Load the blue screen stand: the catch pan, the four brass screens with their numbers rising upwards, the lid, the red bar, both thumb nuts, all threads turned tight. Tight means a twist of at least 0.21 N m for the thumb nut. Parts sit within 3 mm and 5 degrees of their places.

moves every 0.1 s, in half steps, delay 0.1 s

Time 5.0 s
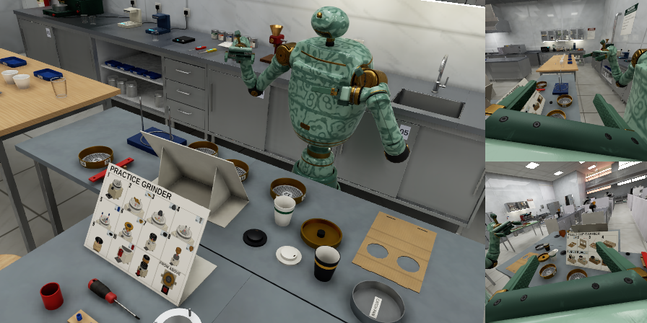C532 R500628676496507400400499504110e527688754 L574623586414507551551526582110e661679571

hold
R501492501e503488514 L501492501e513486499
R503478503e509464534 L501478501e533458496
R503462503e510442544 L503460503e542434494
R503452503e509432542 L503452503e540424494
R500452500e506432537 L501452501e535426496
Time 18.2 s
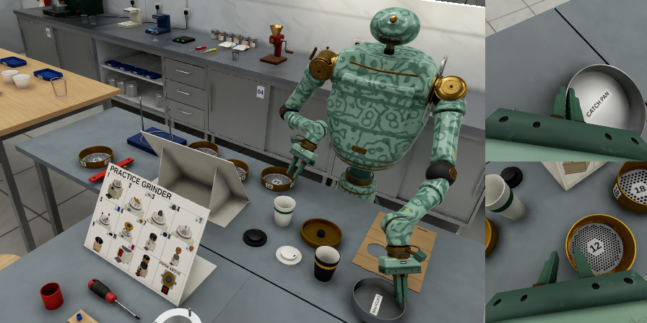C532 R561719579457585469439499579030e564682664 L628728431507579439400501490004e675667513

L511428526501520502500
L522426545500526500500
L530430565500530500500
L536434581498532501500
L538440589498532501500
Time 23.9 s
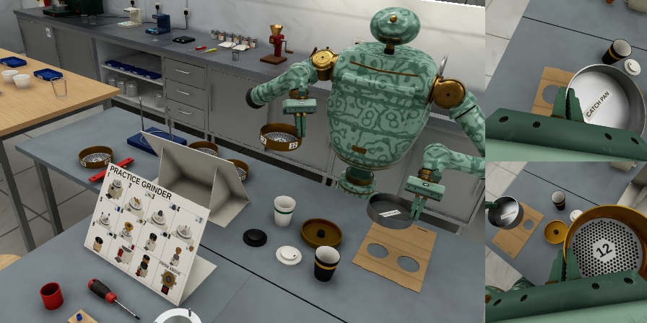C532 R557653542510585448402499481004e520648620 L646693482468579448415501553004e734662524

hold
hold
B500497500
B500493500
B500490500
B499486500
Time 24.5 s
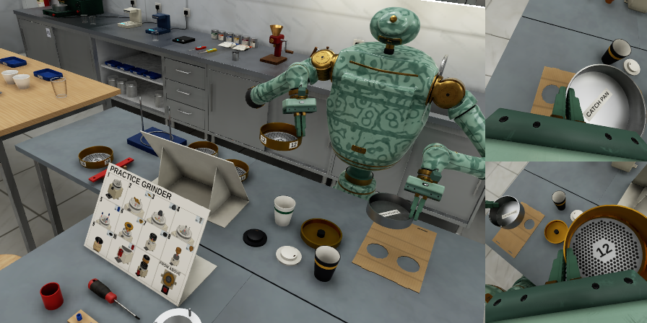C532 R556653543510585448402499480004e518648621 L645693483468579448415501553004e732662526

R500498500499500503500 B499483500
L501498502 B499479500
R499498503 B499476500
B499473500
B499470500
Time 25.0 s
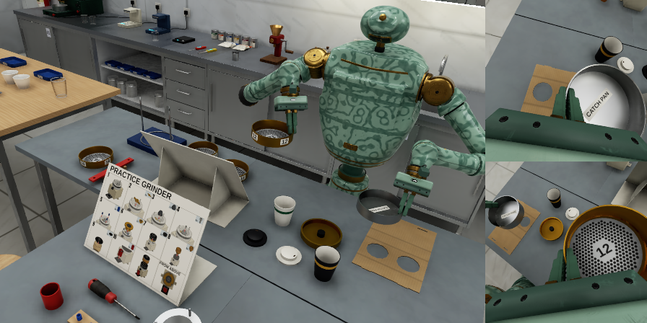C532 R548653548509585448402499480004e511648626 L638693488468579448415501553004e725662530

B499467500
B498464500
B498461499
B498458499
B498455500
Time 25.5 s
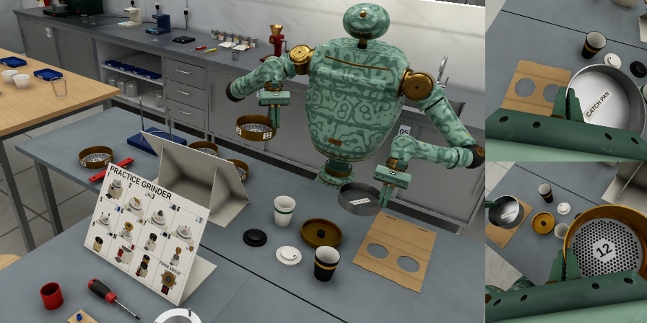C532 R534653558509585448402499480004e497648636 L623693499468579448415501553004e711662541

B498453500
B498451500
B498449500
B498446500
B498444499
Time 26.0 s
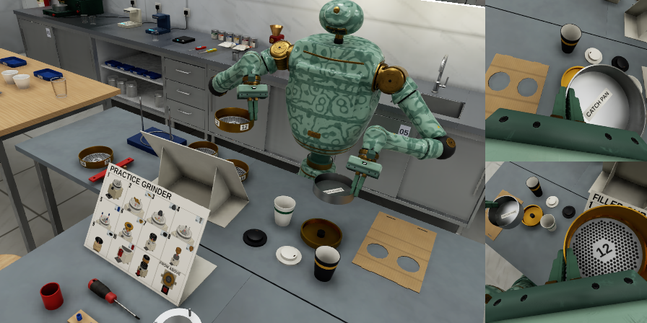C532 R511653574509585448402499480004e472648654 L600693515468579448415501553004e685662558

B498443499
B498442500
B498440500
B497439500
B497438499
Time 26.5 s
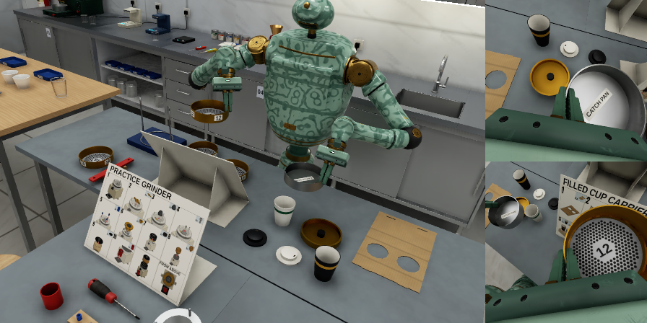C532 R488653590509585448402499480004e451648668 L577693530468579448416501554004e665662572

B497438499
B498438500
B498436500
B497437500
B497437499
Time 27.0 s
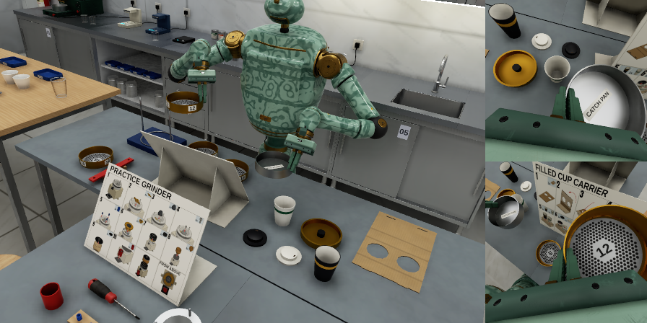C532 R461653609509585448402499481004e424648687 L550693549468579448416501554004e638662591

B497437500
B498437500
B498438500
B498440499
B497440499
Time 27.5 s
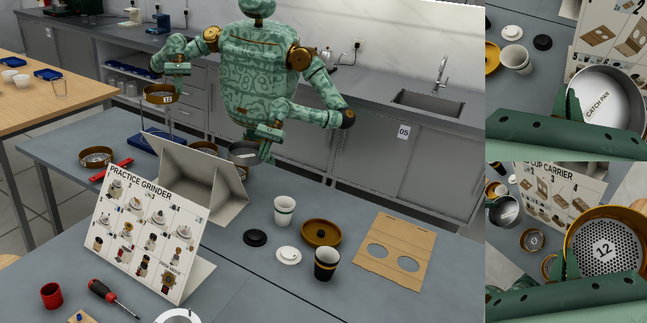C532 R434653629509585448402499481004e398648707 L523693568468579448416501554004e611662610

B497440500
B498442500
B498444500
B498446499
B498448499
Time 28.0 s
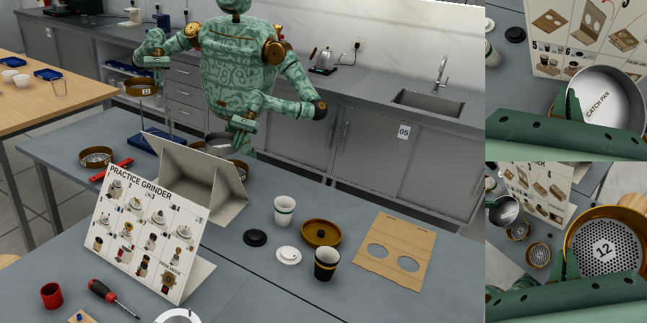C532 R409653647509585448402499481004e372648725 L498693586468579448416501554004e586662628

B498450500
B498453500
B498455500
B498457500
B498460500
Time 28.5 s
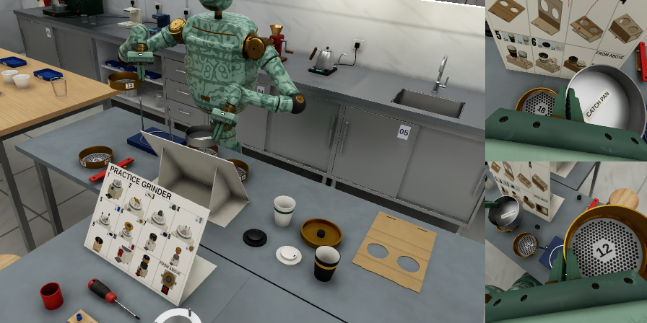C532 R386653663509585448402499481004e348648742 L475693602468579448416501554004e561662645

B498462499
B499466499
B499469500
B499472500
B499475500
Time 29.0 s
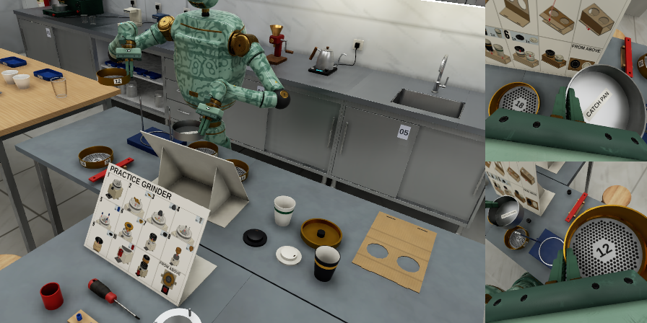C532 R372653673509585448402499481004e336648751 L461693612468579448416501554004e549662653

B499478500
B499482500
B499486500
B500489500
B500492500
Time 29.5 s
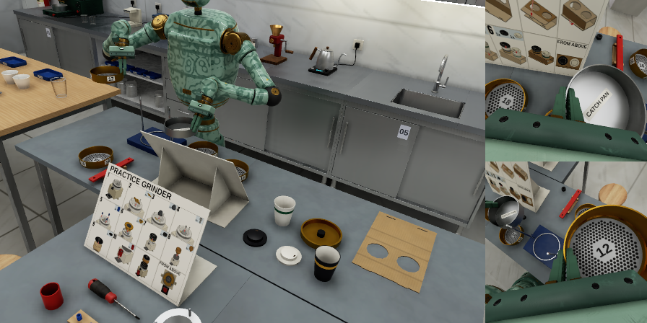C532 R363653679509585448402499481004e327648757 L452693619468579448416501554004e540662660

hold
hold
hold
hold
hold
